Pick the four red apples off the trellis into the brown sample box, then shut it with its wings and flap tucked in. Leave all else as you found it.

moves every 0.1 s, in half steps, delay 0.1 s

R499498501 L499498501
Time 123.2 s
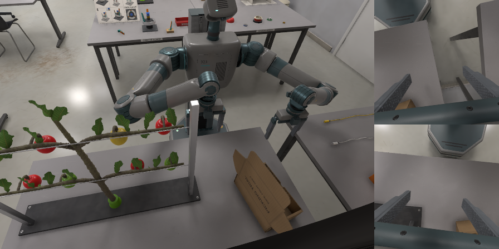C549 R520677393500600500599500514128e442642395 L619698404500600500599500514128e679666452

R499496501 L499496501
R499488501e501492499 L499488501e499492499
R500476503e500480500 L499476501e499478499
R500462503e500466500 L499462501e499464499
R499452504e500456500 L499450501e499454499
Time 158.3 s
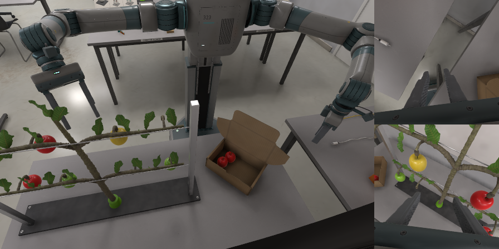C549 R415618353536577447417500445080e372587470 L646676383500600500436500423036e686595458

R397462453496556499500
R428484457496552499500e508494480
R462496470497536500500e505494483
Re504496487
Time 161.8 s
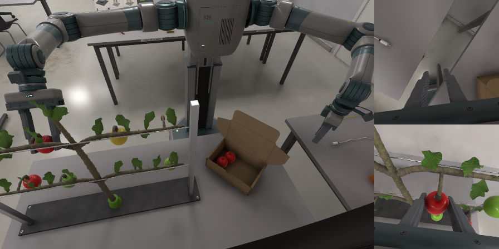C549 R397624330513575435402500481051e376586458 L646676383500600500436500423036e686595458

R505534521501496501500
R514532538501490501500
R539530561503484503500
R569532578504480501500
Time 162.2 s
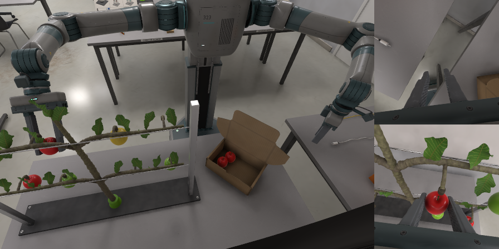C549 R398629332514575436402500479051e376587460 L646676383500600500436500423036e686595458

R606536586506476503500
R632540582507476501500
R650542574509476503500
R659544567509478503500
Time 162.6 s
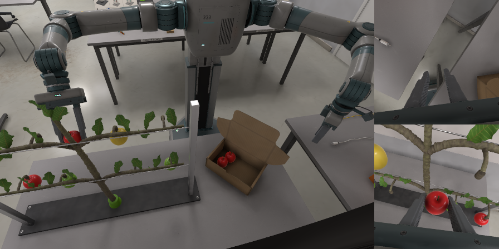C549 R412635344519577439405498468051e373588467 L646676383500600500436500423036e686595458

R663542560507480501500
R665542555507482501500
R666542551507482501500e523502434 Le498502496
R666544548507482501500
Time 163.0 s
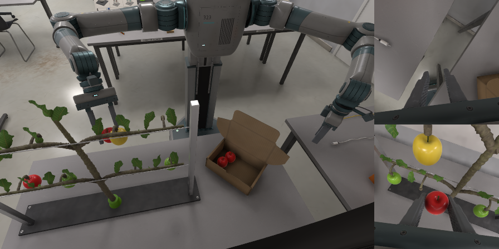C549 R437642354525580445409499458051e374590463 L646676383500600500436500423036e686595458

R666544542504482501500
R667548538504482501500
R665550534503482500500
R667552530503482500500e568526386
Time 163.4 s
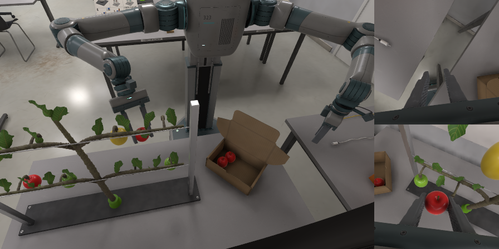C549 R464650361529582450414499449051e380591450 L646676383500600500436500423036e686595458

R665554526503482500500e581526381
R666554521503484500500
R665558517501484499500
R665560514501484499500e609548389
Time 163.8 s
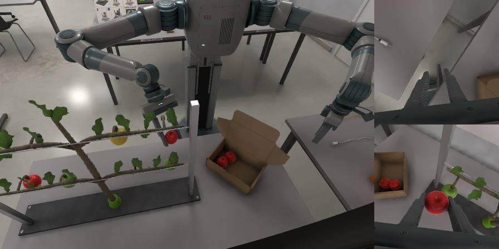C549 R491659364533583454419500441051e392595431 L646676383500600500436500423036e686595458

R662562509499484499500e620550395
R662562506499482499500e625552404
R661564503499482499500e630556414
R660566502499482499500e635556423
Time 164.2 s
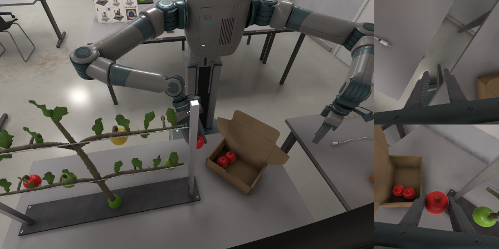C549 R517669365537583458425500434051e410603414 L646676383500600500436500423036e686595458

R658570500499482499500e638560434
R653572498499480499500e635558446
R640572497497478500500e626556459
R622570496499478499500e611546469
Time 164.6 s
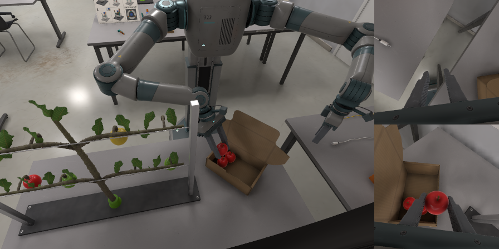C549 R543681365541583462432500426051e432612402 L646676383500600500436500423036e686595458

R593564497500480500500
R566556496500482500500
R538536497500486500500
hold
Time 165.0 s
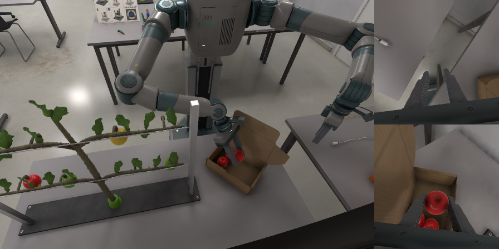C549 R561692364545583467441500419051e448618398 L646676383500600500436500423036e686595458

R504506501
hold
hold
hold
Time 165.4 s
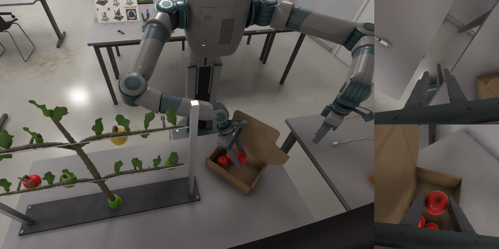C549 R563695364546583469444500417051e450619398 L646676383500600500436500423036e686595458

hold
hold
R493498502
hold
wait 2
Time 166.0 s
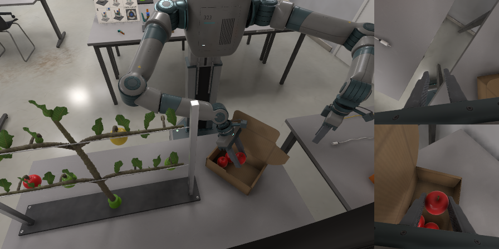C549 R563695364546583469444500417051e449619398 L646676383500600500436500423036e686595458

hold
R500524500
R500550497
R501580499e516548512
R499594499e518556516
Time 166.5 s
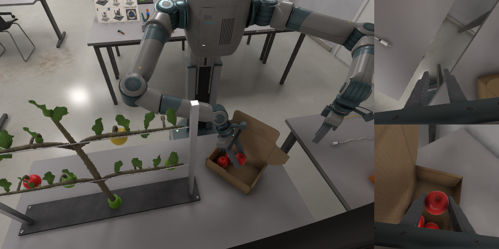C549 R563698364546583469444500417051e450621398 L646676383500600500436500423036e686595458

R499592501499502499500e518554516
R497580503
R497562503
R497544503
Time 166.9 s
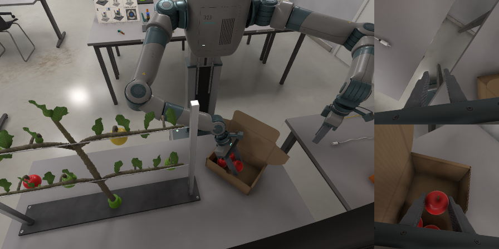C549 R563713363546583469444500417051e453630401 L646676383500600500436500423036e686595458

R496526502
hold
hold
R499498501500500500514
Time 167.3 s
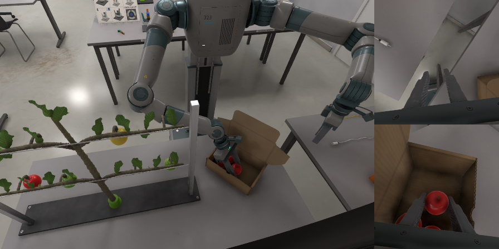C549 R563719364546583468444500417051e453633402 L646676383500600500436500423036e686595458

R499498501500500500513
hold
hold
hold
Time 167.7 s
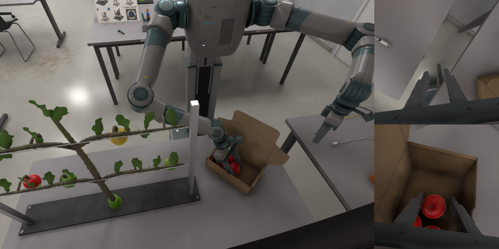C549 R563719364546583468444500417064e453634402 L646676383500600500436500423036e686595458

hold
hold
R499468501
R496436502
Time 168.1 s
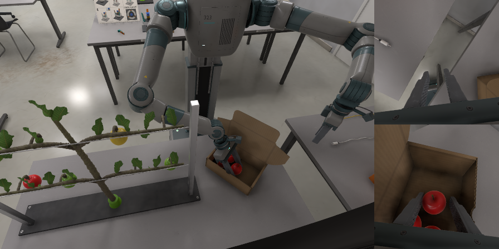C549 R563719364546583468444500417064e453634402 L646676383500600500436500423036e686595458

R486404503499506499500e475450485
R465392508499514499500e460448490
R424398511499524499500e427456505
R380416514499532499500e395468525
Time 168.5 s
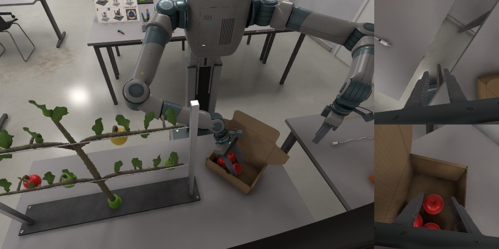C549 R561707364546582467441500419064e450627401 L646676383500600500436500423036e686595458

R346438512500534497500e373474543
R331454511500534497500e360474556
R322468509503530497500e358472567
R321476508503528497500e361468575
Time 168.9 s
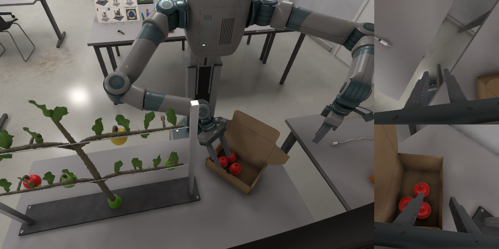C549 R540695365540582459428500431064e430622406 L646676383500600500436500423036e686595458

R319482506504526498500e367464584
R319486506503524500500e376460589
R320484505503522500500e380454596
R320484502503522500500e390454600
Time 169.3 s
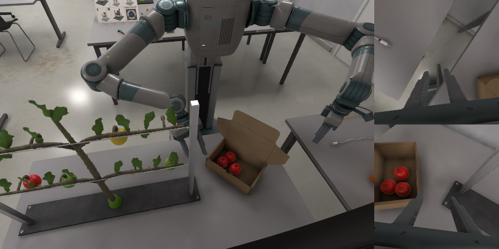C549 R511692366535582454418502442064e408617419 L646676383500600500436500423036e686595458

R322480498500522500500e400448601
R322476495500522500516
R323472490499522501500
R323470488499522501500
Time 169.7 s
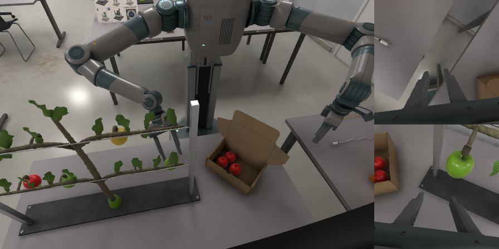C549 R482689366529582451412503453066e390609436 L646676383500600500436500423036e686595458

R324466483497520500500
R324464481497520500500
R325458476496520502500
R325456473494522500500
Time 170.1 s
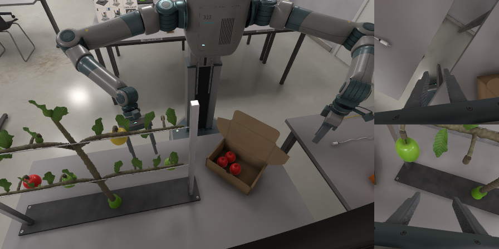C549 R453684363523582447407502463080e379601453 L646676383500600500436500423036e686595458

R326452472493522502500
R328450470493520502500
R331446468492520503500
R332444463490520502500
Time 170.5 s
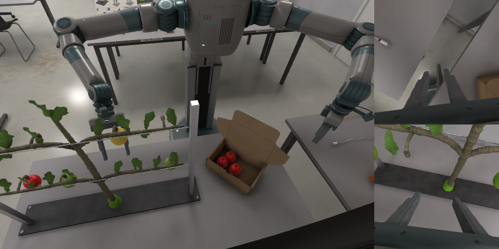C549 R425677358516580443403501474080e373595467 L646676383500600500436500423036e686595458

R332444460490522502500
R330446459490522502500
R330448456490524502500
R331452455490526502500
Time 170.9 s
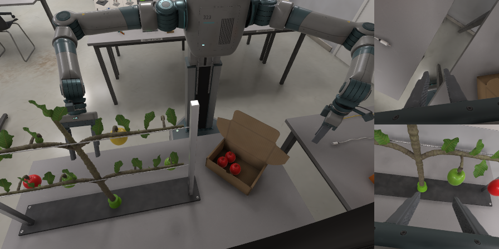C549 R398669352509577437401500485080e372592473 L646676383500600500436500423036e686595458

R344460453489528500500
R360470451490530499500
R388486453492530500500
R416500458492528500500e511510456 Le500502494
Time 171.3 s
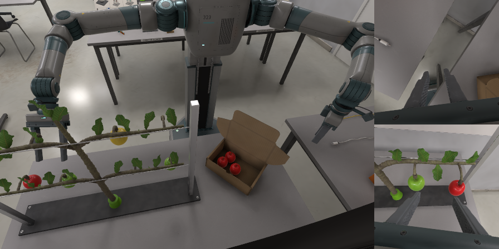C549 R372662344500574433400500500080e372592472 L646676383500600500436500423036e686595458

R451504471494520500500
R477502484
hold
hold
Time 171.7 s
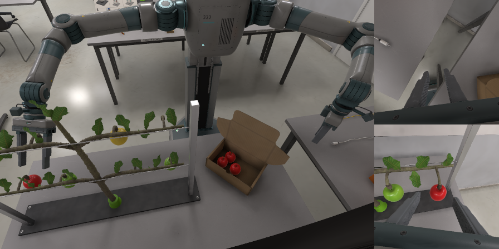C549 R361663338492572431401501512080e373593467 L646676383500600500436500423036e686595458

hold
hold
hold
hold
R506496503
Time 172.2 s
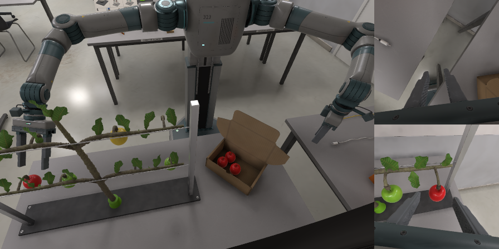C549 R361663338492572431401500513080e373593467 L646676383500600500436500423036e686595458

hold
R506496503
hold
hold
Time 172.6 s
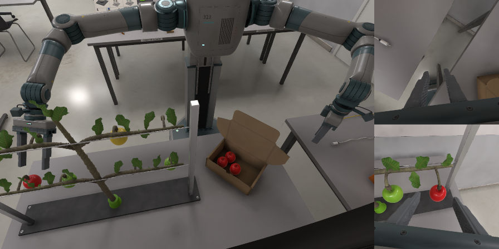C549 R362663338492572431401500513080e373593467 L646676383500600500436500423036e686595458

hold
R495516485
R489538465500502503500
R487556450
R488560442
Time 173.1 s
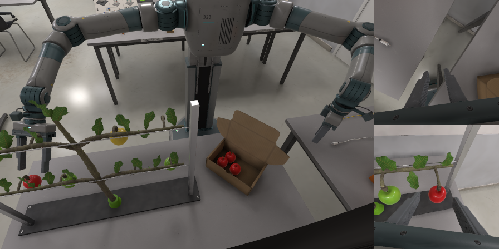C549 R361666334491572431401500513080e374594464 L646676383500600500436500423036e686595458

R491552448
R494542459
R498524476
hold
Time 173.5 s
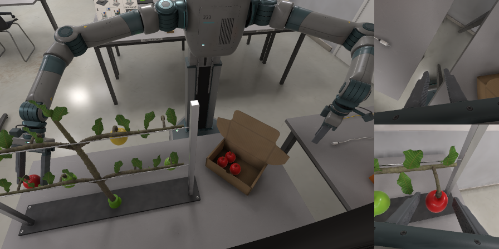C549 R359676326490572431401500513080e379600452 L646676383500600500436500423036e686595458

hold
R500498500500500500500
hold
R501496501500500500465
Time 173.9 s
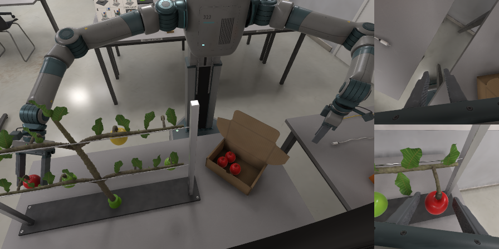C549 R359676325490572431401499513080e380600451 L646676383500600500436500423036e686595458

hold
hold
hold
hold
hold
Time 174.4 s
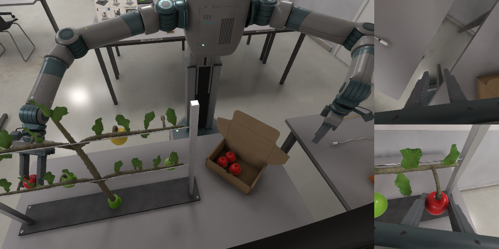C549 R359676325491572431401500513050e380600451 L646676383500600500436500423036e686595458

hold
hold
R500494506
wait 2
R499510504
R502524507
R505534521500496500500
R514534541503490500500
R543532565503482500500
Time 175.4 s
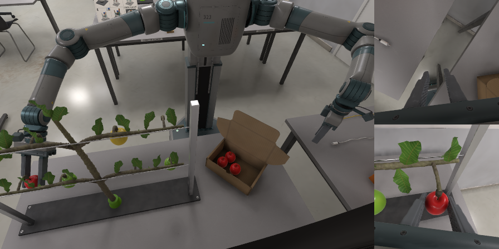C549 R359680326491572431401499513050e380601451 L646676383500600500436500423036e686595458

R576530582506476500500
R615532588508474500500
R642532586510472498500
R661534577511474500500
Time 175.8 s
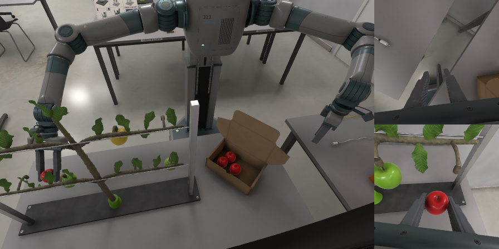C549 R368685337498574432400499502050e376599460 L646676383500600500436500423036e686595458

R671534569513476498500
R678532562511476497500
R677530556511478497500e505508486
R679526552510480498500e510510471
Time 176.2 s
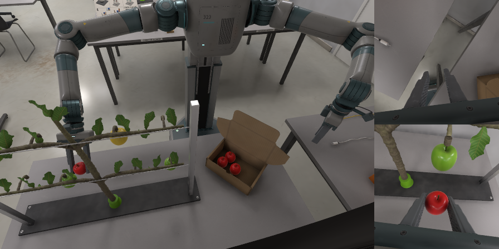C549 R394691348507578437401499488050e374598464 L646676383500600500436500423036e686595458

R680524545510480498500
R680520539508480497500
R678518538508480497500
R679514534507482498500
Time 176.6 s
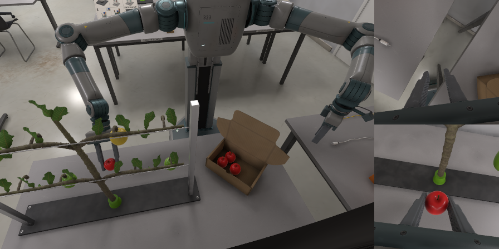C549 R422696355514581443403501477050e376601460 L646676383500600500436500423036e686595458

R681512529504482498500e540542428
R681508524504482498500e548544419
R680504521501482499500e556544413
R680500515501482499500e565544407
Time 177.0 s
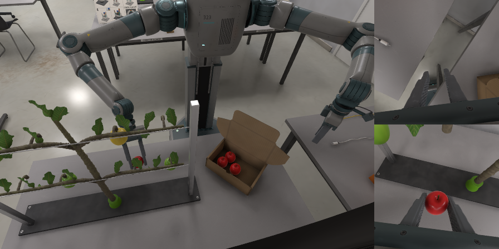C549 R451698360520582447405503468050e382607449 L646676383500600500436500423036e686595458

R681496511501484499500
R680492507499484499500
R680488504499484499500e597550402
R680486501497484500500e606546402
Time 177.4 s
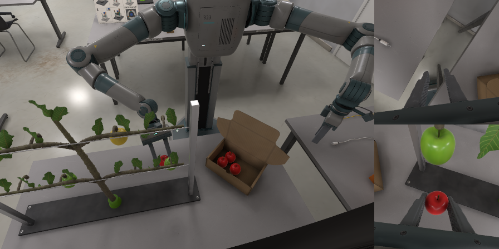C549 R481698361526583450409503459050e393614434 L646676383500600500436500423036e686595458

R680484495496484499500e616540403
R679482492496484499500e624536405
R679478490494484500500e631530409
R678478488494484500500e639526416
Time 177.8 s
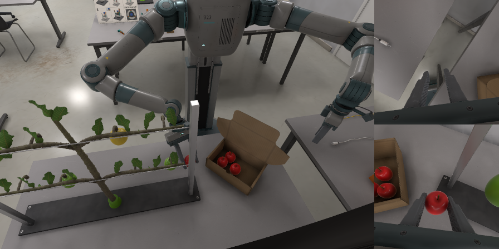C549 R510696361530582451413503451050e410621419 L646676383500600500436500423036e686595458

R679480487494484500500e643520423
R678482485494482500500e646516431
R675484486494480500500e649510440
R662490487497480500500e638506451
